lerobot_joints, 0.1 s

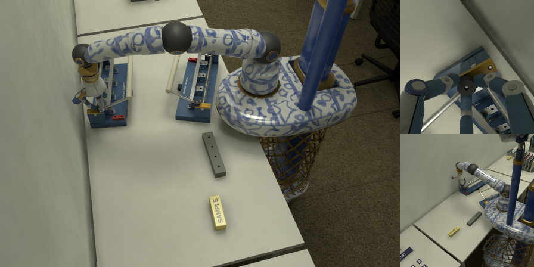R joints -11 63 -40 62 38 66 46, 662 -84 110, 2 -2 -100, 31 -95 2, 24, tips 0 -21 146, 16 10 146, -19 9 146. Torso joints 572. Base. Camera 528 945 1158, -15 -60 -78, -97 25 0
{"j1.pos": -11.4, "j2.pos": 63.2, "j3.pos": -40.2, "j4.pos": 61.6, "j5.pos": 38.2, "j6.pos": 66.1, "j7.pos": 45.7, "grip.pos": 17, "thumb_x.pos": 0.0, "thumb_y.pos": -20.6, "thumb_z.pos": 146.2, "index_x.pos": 16.1, "index_y.pos": 9.9, "index_z.pos": 146.2, "middle_x.pos": -18.8, "middle_y.pos": 9.3, "middle_z.pos": 146.2, "t1.pos": 572.4, "forward.pos": 0.0, "left.pos": 0.0, "turn_left.pos": 0.0}

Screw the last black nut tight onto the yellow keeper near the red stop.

{"j1.pos": -11.3, "j2.pos": 63.3, "j3.pos": -40.1, "j4.pos": 61.7, "j5.pos": 38.1, "j6.pos": 65.9, "j7.pos": 45.4, "grip.pos": 19, "thumb_x.pos": 0.0, "thumb_y.pos": -22.6, "thumb_z.pos": 146.1, "index_x.pos": 17.5, "index_y.pos": 10.9, "index_z.pos": 146.2, "middle_x.pos": -20.3, "middle_y.pos": 10.3, "middle_z.pos": 146.2, "t1.pos": 572.4, "forward.pos": 0.1, "left.pos": 0.2, "turn_left.pos": 0.0}
